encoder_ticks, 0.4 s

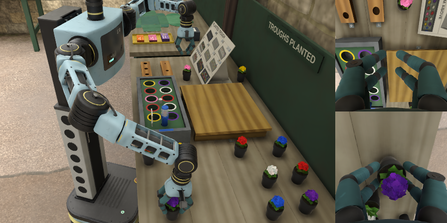R joints 85 55 -113 69 -84 71 -10, 495 -425 56, -13 -5 -99, -91 -40 14, 39, tips 19 -27 131, 19 29 131, -19 28 131, -19 -28 131. L joints 88 98 -80 129 -85 96 53, 333 378 250, 0 0 -100, 93 37 0, 16, tips 18 16 131, 19 -16 131, -19 -16 131, -19 16 131. Torso joints 744. Base. Camera 620 -992 862, -21 78 -59, 96 28 2
3018,2672,759,2829,1095,2861,1929,39,19,-27,131,19,29,131,-19,28,131,-19,-28,131,3049,3166,1137,3521,1084,3138,2651,16,18,16,131,19,-16,131,-19,-16,131,-19,16,131,744,0,0,2048

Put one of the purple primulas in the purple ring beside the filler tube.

3058,2698,765,2871,1086,2900,1944,22,19,-20,130,19,18,129,-19,18,129,-19,-17,129,3049,3167,1137,3521,1084,3138,2651,16,18,16,131,19,-16,132,-19,-16,131,-19,17,131,744,0,0,2048
